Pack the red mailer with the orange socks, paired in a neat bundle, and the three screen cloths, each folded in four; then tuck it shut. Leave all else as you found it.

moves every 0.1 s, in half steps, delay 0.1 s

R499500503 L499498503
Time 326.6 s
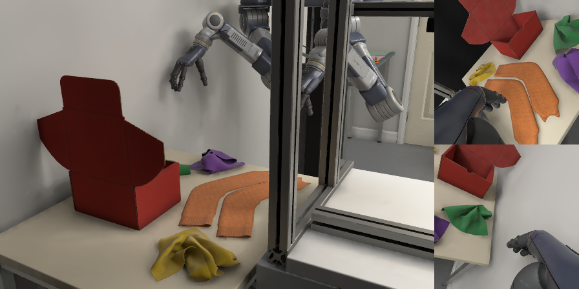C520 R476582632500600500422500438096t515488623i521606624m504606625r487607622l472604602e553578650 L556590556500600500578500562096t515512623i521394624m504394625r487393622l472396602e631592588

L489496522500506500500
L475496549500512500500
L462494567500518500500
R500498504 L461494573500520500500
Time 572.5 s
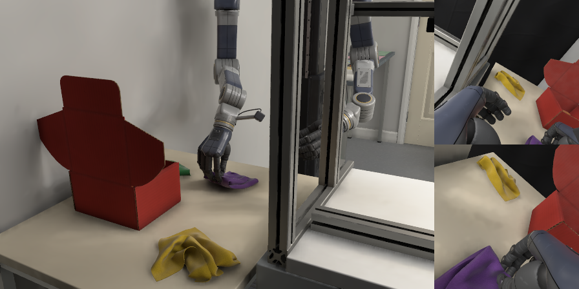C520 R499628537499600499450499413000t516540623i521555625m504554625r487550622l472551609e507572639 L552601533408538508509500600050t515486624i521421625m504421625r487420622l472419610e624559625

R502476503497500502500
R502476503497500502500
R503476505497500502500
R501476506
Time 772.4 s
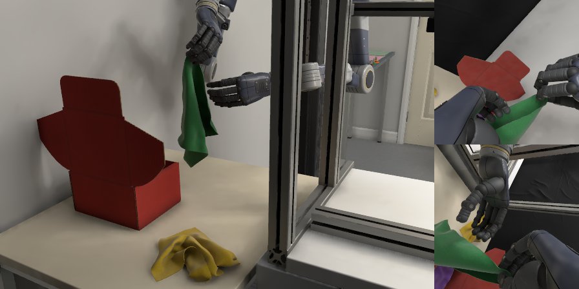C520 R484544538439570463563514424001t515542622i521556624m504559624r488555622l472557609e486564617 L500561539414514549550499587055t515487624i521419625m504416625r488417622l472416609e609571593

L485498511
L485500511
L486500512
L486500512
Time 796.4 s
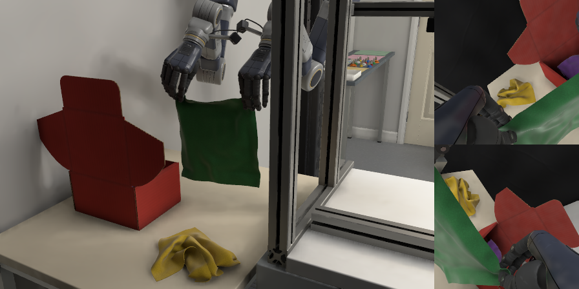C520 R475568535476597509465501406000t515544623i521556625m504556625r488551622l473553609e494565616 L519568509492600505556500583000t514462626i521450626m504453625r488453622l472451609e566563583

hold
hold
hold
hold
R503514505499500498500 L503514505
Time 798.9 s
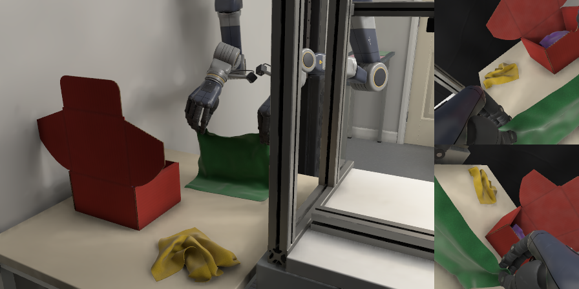C520 R488599557476597499466491407000t515544623i521556625m504556625r488551622l473553609e514571656 L531599531487599497555510583000t514462626i521450626m504453625r488453622l472451609e618570593

R518532531 L518530531e554480490
R519530533497500502500 L519532533497500502500e551480489
R519530533497500502500 L518530531
R519530533497500502500 L519530530497500504500
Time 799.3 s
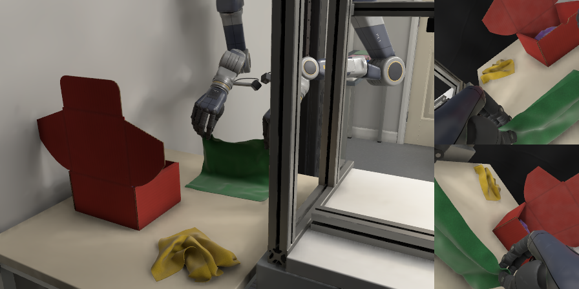C520 R492605563475597497466488407000t514544623i521556625m504556625r488551622l473553609e519567666 L535606538486599494555513582000t514462626i521450626m504453625r488453622l472451609e630566591

R518530531497500502500 L519530530497500502500
R518532531497500502500 L519532533497500502500
R519530533496500500500 L518530531
R519530533496500500500 L518530531497500502500
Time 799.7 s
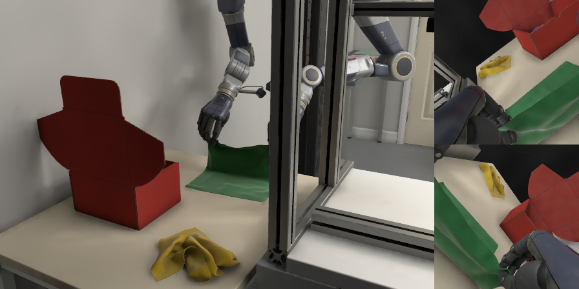C520 R496612570474596494466485407000t514544623i521556625m504556625r488551622l473553609e523564675 L539613545484598492555515582000t514462626i521450626m504453625r488453622l472451609e637562592

R517528530 L517528530
R510518517498500501500 L511518519
hold
hold
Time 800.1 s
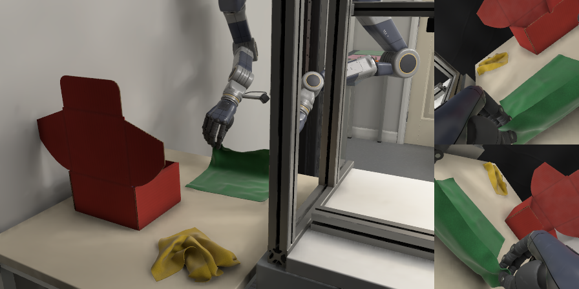C520 R498617575474596492466483408000t514544623i521556625m504556625r488551622l473553609e526560680 L542617549483598491555517582000t514462626i521450626m504453625r488453622l472451609e641560593

hold
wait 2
L498498501
hold
hold
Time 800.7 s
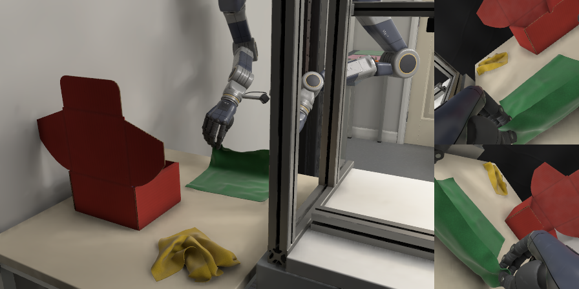C520 R498617575474596492466483407000t514544623i521556625m504556625r488551622l473553609e526560680 L542617549483598491555517582000t514462626i521450626m504453625r488453622l472451609e641560593

hold
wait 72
R492494486508500498500 L495494487504500495500
R485488469513498495500 L488488475511498491500
R481486462517498493500 L484486472515498489500
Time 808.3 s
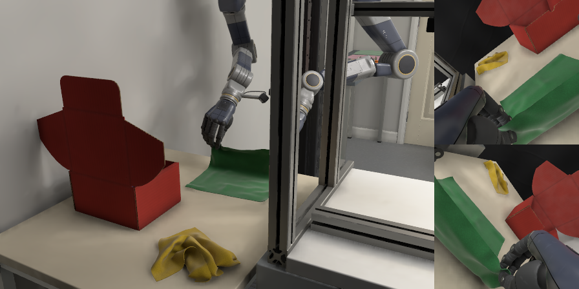C520 R497616573474597495466487407000t514543623i521556625m504556625r488551622l473553609e525561679 L541617547486599493555514582000t514462626i521450626m504453625r488453622l472451609e640560593

R482488464519498494500 L484488472514498488500
R483492466518498495500 L484492472514498488500
R483498466517498493500 L484496472514498488500
R483500466517498493500 L487498473514498488500
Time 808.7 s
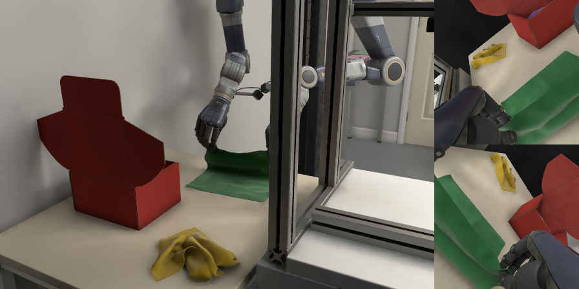C520 R494614565479597508467501406000t514543623i521556625m504556625r488551622l473553609e518568666 L538615541494600504554500584000t514462626i521450626m504453625r488453622l472451609e630566592

R483498466518498495500 L487500473514498488500
R485500465518498495500 L486500471514498488500
R485502465517498493500 L484500472515498489500
R484506468515498494500 L486506476513498490500
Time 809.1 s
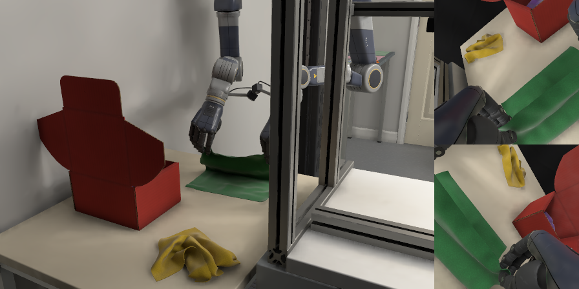C520 R490615557483596521469515406000t514543623i521556625m504556625r488551622l473553609e511572650 L535615535503599515552485584000t514462626i521450626m504453625r488453622l472451609e614571593

R484510472513500495500 L487512477511498491500
R487514473514500497500 L489516476511500491500
R487516473514498497500 L489516476511500491500
R486516471513498495500 L487516477511498491500
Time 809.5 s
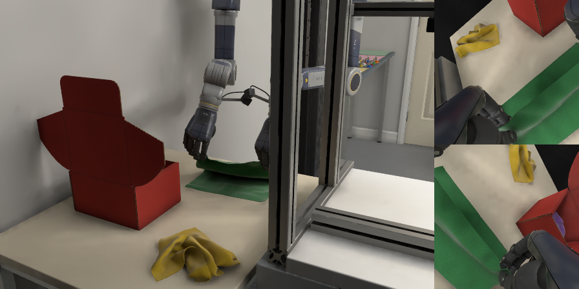C520 R487618551486594532470527408000t514543623i521556625m504556625r488551622l473553609e504572638 L532618530510596525551474582000t514462626i521450626m504453626r488453622l472451609e598572593

R486516471513498495500 L489516476510498490500e426490491
R489518476511500496500 L488518479511500491500
R490518483511500496500 L489518485510500494500
R492520486510500497500 L492518486508500493500
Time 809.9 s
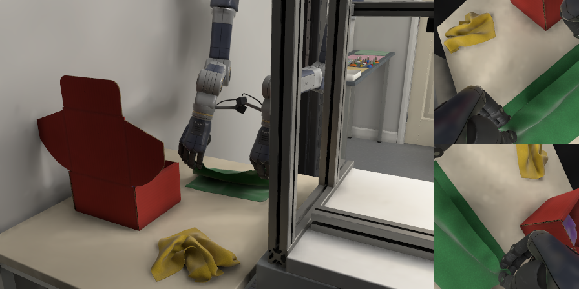C520 R484622546490591541472537411000t514543623i521556625m504556625r488551622l473553609e499570627 L530622525516593534548463580000t514462626i521450626m504453626r488453622l472451609e583570591

R492518486508500498500 L492518486508500493500
R495510491506500499500 L495510491
hold
hold
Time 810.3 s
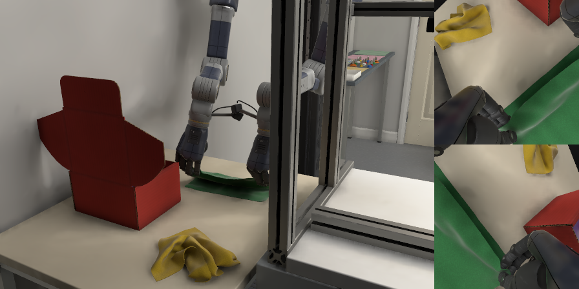C520 R483625543491588547473543414000t514543623i521556625m504556625r488551622l473553609e497567620 L528625522519590538546458578000t514462625i521450626m504453626r488453622l472451609e575568587

hold
hold
hold
hold
hold
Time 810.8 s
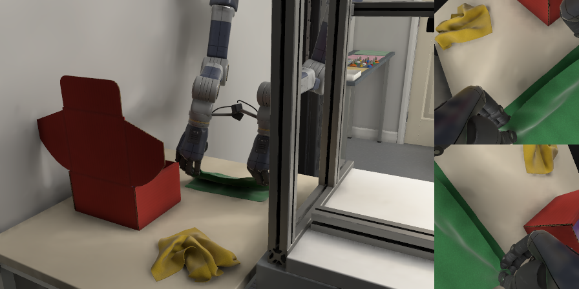C520 R483625543491588547473543414000t514543623i521556625m504556625r488551622l473553609e497567620 L529625523519591538546458578000t514462625i521450626m504453626r488453622l472451609e576568587

R497506495499500498500 L497508495503500498500
R496512489501500497500 L493514488504500495500
R491516484 L491516484504498495500
R491516484501502497500 L491516484504498495500
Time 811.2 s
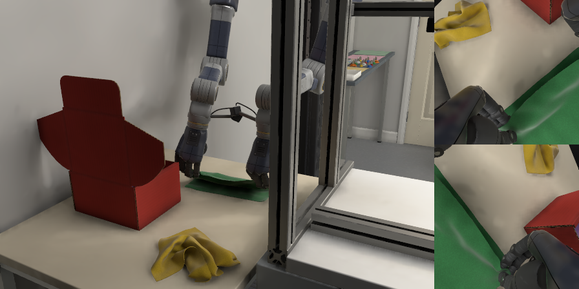C520 R482626542492588547474543414000t514543623i521556625m504556625r488551622l473553609e496567618 L528626521520590540546456577000t514462625i521450626m504453626r488453622l472451609e573567585

R493514488500502496500 L493514488504500495500
R498512492498502497500 L495512491503502496500
R498512492498502497500 L498512492501502497500
R497510495498502497500 L499510494501500497500
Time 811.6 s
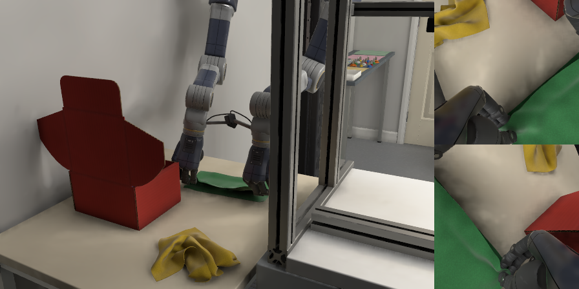C520 R480630539495588547474544414000t514543623i521556625m504556625r488551622l473553609e495565615 L526630518523587543544451576000t514462625i521450626m504453626r488453622l472451609e568564581

Rt502503499i500495499r500502500l499502500 L499506498501500497500t502490497i500503499m500500499r500497500l500497500
R500500504t501495501i500501500m500502500r500507500l500505500 L502498503t501494498i500500499m500497499r500495500l500495500
R502496508t501491502i500504500m500505501r500509500l500508500 L504496507500500500500t501504499i500492500m500487501r500488500l500489500
R503496510t501491502m500504501 L505496509t501498499i500496500m500495500r500495500l500495500
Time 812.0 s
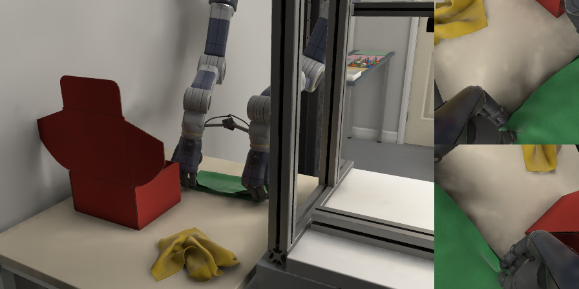C520 R480631538497588547473544414000t514542623i521556626m504556625r488553621l472555609e495565614 L526631517525587543543450575000t514462625i521449626m504451625r488451622l472449609e567563580

R503496510t500491501i500507500m500506500r500507500l500507500 L504494507t501507499i499489498m500489500r500492500l500491500
R504496507t500495500i500503500m500503500r500503500 L504494507t500502499i500495499m500498499r500497500l500496500
R503496505t500494500i500506500m500506500r500506500l500507500 L504496507t500510500i500490500m500491500r500491500l501492500
R502496508t500497500i500503500m500503500r500503500l500504500 L504496507t500504500i500496501m500497500r500495500l500495500
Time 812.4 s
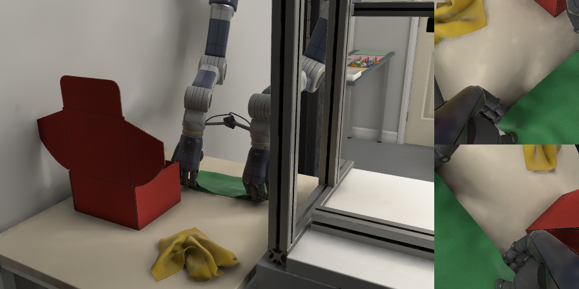C520 R480631539496588546473544414015t515532625i521562625m504562625r488562621l473563609e495566616 L526630519525587543543450575010t515465624i521440625m504440625r488441622l472439609e567564581

R502496508t500494500i500506500m500506500r500507500l500507500 L506496506t500509500i500492500m500491500r500490500l500491500
R502496508 L506496506t500506500i500495500m500494500
R495496507498502501500 L506496499498500501500r500495500
R486498508496504500500r500501500 L510498490497500502500
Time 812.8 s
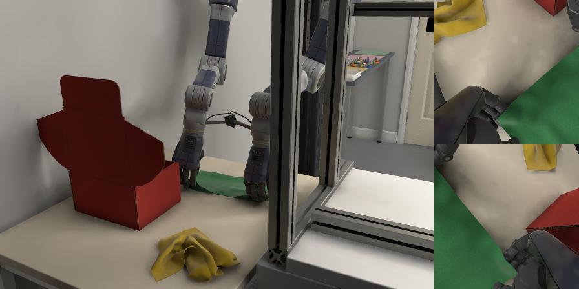C520 R481630541496589546473544414027t515526625i521568625m504568625r488569621l473571609e496566617 L527630520525587543543450575026t515474624i521432625m504432625r488431622l472430609e569565582

R483498507495504498500 L513498486497500502500
R483498507495504498500 L514498488497500502500
R483498507496504500500 L514500488495500503500
R483498507496504500500 L514500488495500503500
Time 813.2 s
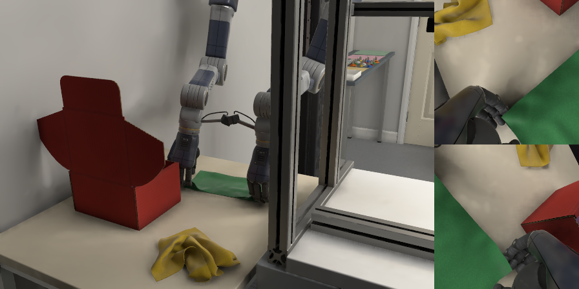C520 R477630542498590543471541414029t515525624i521569625m504569625r488570621l473572609e496567619 L529630517524588541544453576029t515476624i521431625m504431625r488430622l472429609e570565582

R483500507496504500500 L513498486497500502500
R483498507495504498500t500498500i500502500m500502500r500501500l500501500 L512496489495500503500t500501500i500498500m500499500r500499500l500498500
R491484512489502497500 L509484500491502505500
R502468520485498497500t500497500i500503500m500502500r500502500l500502500 L509470511489504509500t500503500i500497500m500498500r500498500l500497500
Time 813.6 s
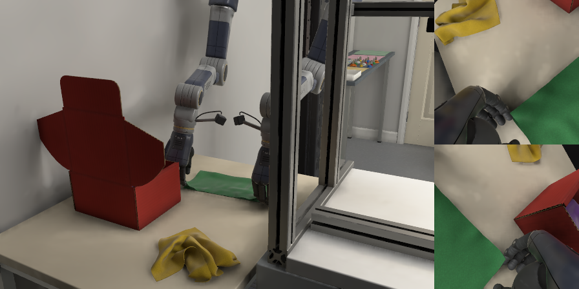C520 R473630543500592540469538413030t515524624i521569625m504569625r488570622l473572609e496568622 L532630514522590538545456578030t515476624i521431625m504430625r488430622l472428609e571566582

R507460524483496498500 L509462516487506510500t500502500
R509460525482498496500t500498500i500502500m500502500r500502500l500503500 L512462516486506508500t500503500i500498500m500497500r500497500l500498500
R508462523482498496500r500502500 L509462516486506508500m500498500r500498500
R506462522482496496500t500498500i500502500m500503500r500503500l500503500 L508462514489506509500t500503500i500498500m500498500r500498500l500498500
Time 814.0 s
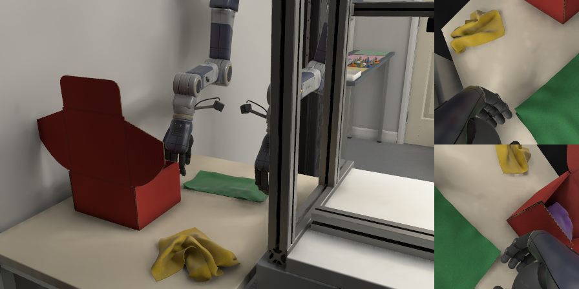C520 R474622547502596528471527408035t515522624i521572625m504572625r488572622l473574609e500571631 L533623516518594528550467580035t515478624i521428625m504428625r488428622l472425609e580569587

R505462520482496496500t500498500r500502500 L508464514489506509500
R506466519485498497500 L508466514489506509500m500499500r500499500
R505478513490498499500 L505478509492504507500
L502492503
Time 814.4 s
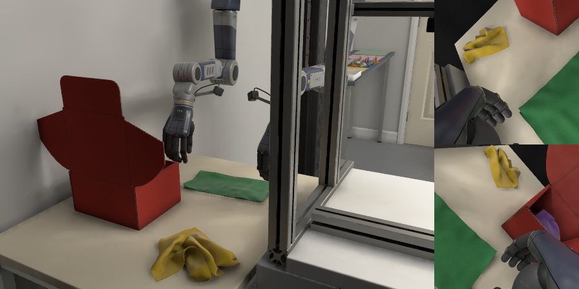C520 R475615550504599515474516405039t515520624i521574625m504575625r487575622l472577609e505572640 L535615518513598518556478580039t515481624i521426625m504426625r488426622l472424609e589571591

hold
hold
hold
hold
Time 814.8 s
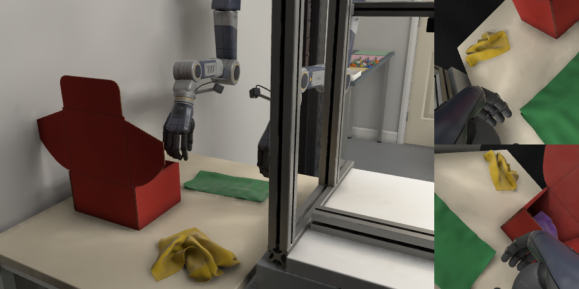C520 R475614551504599514474514404040t515520624i521574625m504575625r487575622l472577609e506572641 L535614518511598517556479580040t515481624i521426625m504426626r488425622l472424609e590571591

R504498503 L504500503
R505500504 L506500503
hold
hold
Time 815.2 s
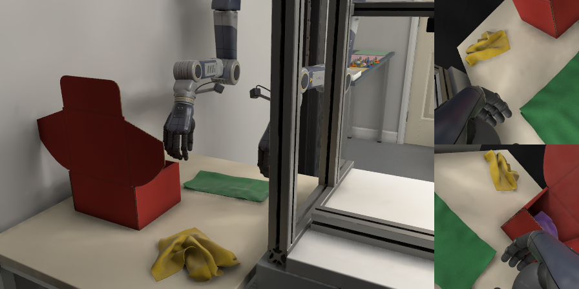C520 R476614551504599514474514404040t515520624i521574625m504575625r487575622l472577609e506572641 L535614518511598517556479580040t515481624i521426625m504426626r488425622l472424609e591571591

hold
Rt500499500i500502500
Rt500492501i500510502m500505501r500502500
Rt500481502i500517502m500515502r500510502l500505500
Rt500474499i500525499m500524501r500521502l499515498
Rt501477497i500521497m500524499r500525500l500520496
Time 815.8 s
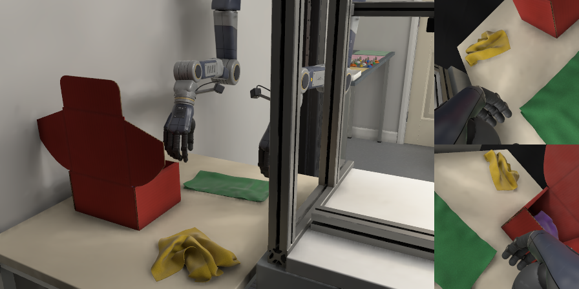C520 R476614551504599514474514404057t514511626i521584627m504581627r487578622l472578610e506572641 L535614519511598517556479580040t515481624i521426625m504426626r488425622l472424609e591571591

Rm500517498r500518498l500518494
Rr500512498
Rl500506496
hold
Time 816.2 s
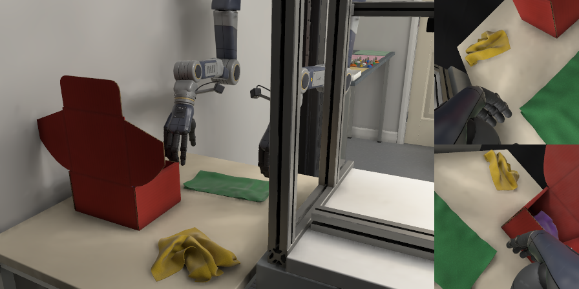C520 R476614551504599514474514404096t515489623i522605624m504605626r487604622l473599605e506572641 L535614518511598517556479580040t515481624i521426625m504426626r488425622l472424609e591571591

hold
hold
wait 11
R503498501499498498500t500502501i499499501m500499500r500499500l499501500
R504500500499488498500t500513501i499488501m500491500r500491500l500491504 L506494510498508501500
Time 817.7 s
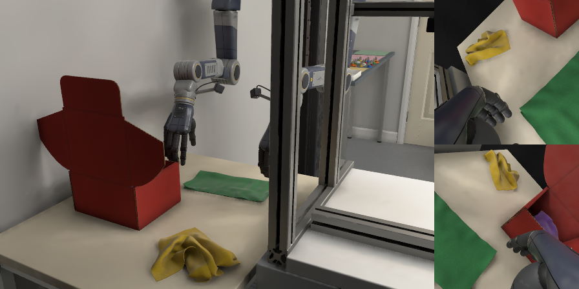C520 R476614551504599514474514404096t515488623i522605624m504606625r487607622l473601604e506572641 L535614518511598517556479580040t515481624i521426625m504426626r488425622l472424609e591571591

R508502498497476499500i500486501m500488500r500488500l500490505 L511490519497518504500
R511502499496470500500t500512501i500488500m500488500r500489500 L515488522496522505500
R511502499495468498500i500491500m500488500r500489500l500494502 L515488522497522506500
R511504499495470498500i500496500m500490500r500490500l500496501 L515490522497522506500
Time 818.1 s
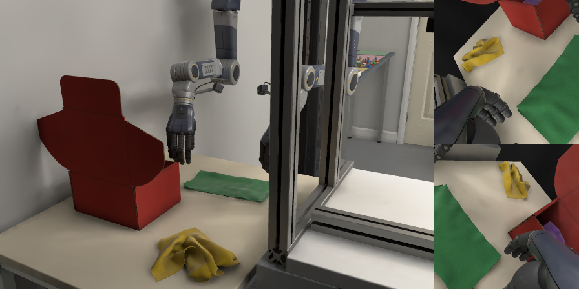C520 R477614550502599512492512401074t515503627i521590626m504593625r487594622l473590609e506572641 L537612522511598513567483573040t515481624i521426625m504426626r488425622l472424609e596572593

R510504497496470500500t500502498i500496500m500495500l500497500 L515490522497522506500
R511502499497470499500t500507499i500497500m500495500r500495500l499500499 L514490520497522506500
R511502499496470497500t500509500i500496500m500495500r500495500l499502499 L514488520496522505500
R510502497495470498500t500504500i500496500l499503498 L515488522497522504500
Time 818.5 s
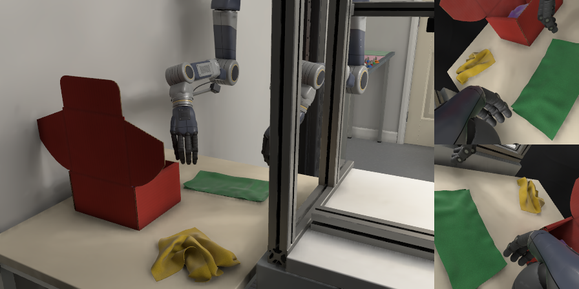C520 R479615550501600510515509402062t515508625i521585626m504584625r487585622l473583611e505572639 L540610526508599509578488561040t515481624i521426625m504426626r488425622l472424609e604572594

R511502499495470498500t500504500i500496500m500496500r500496500l499503498 L515490522498522505500
R511504499496470497500t500503500i500496500l499508498 L515490522497520506500
R511504499497470499500t500504500i500495500m500496500r500496500 L515490522497520506500
R511502499496468500500t500504500 L515490522498522505500e531494501
